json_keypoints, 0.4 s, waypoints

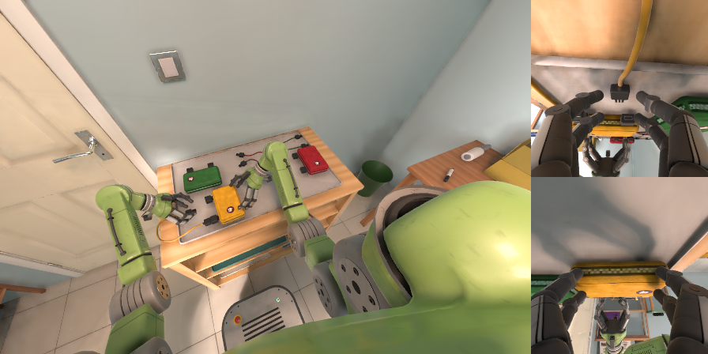R 522 -73 54, -2 64 -77, -100 -3 0, 102, tips 19 -59 147, 18 59 147, -18 59 146, -18 -59 146. L 544 140 35, 4 -60 -80, 100 6 0, 45, tips 19 31 146, 18 -30 146, -18 -30 147, -18 30 147. Base. Head -22 52. Camera 104 -28 701, 57 -23 -79, -37 -93 0
{"right": {"points": [524.3, -150.2, 146.3, 583.1, -71.2, 54.2, 460.7, -75.4, 54.0], "thumb": [18.8, -59.4, 147.0], "index": [18.4, 59.1, 147.1], "middle": [-18.4, 59.4, 146.4], "ring": [-18.4, -59.5, 146.3]}, "left": {"points": [540.2, 212.0, 131.0, 576.9, 141.8, 35.2, 512.0, 137.9, 35.2], "thumb": [18.6, 30.5, 146.5], "index": [18.4, -30.4, 146.5], "middle": [-18.4, -30.2, 146.7], "ring": [-18.4, 30.1, 146.5]}, "base": [0.0, 0.0, 0.000], "head": [-0.378, 0.905]}

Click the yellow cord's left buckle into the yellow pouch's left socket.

{"right": {"points": [524.4, -149.8, 147.0, 583.2, -70.9, 55.0, 460.7, -75.1, 54.8], "thumb": [18.4, -58.7, 147.2], "index": [18.4, 59.5, 147.0], "middle": [-18.4, 59.7, 146.3], "ring": [-18.4, -59.8, 146.3]}, "left": {"points": [539.9, 211.8, 123.1, 576.8, 141.8, 27.2, 512.1, 137.9, 27.1], "thumb": [18.6, 30.6, 146.4], "index": [18.4, -30.6, 146.5], "middle": [-18.4, -30.4, 146.7]}, "base": [0.4, 0.6, 0.000]}
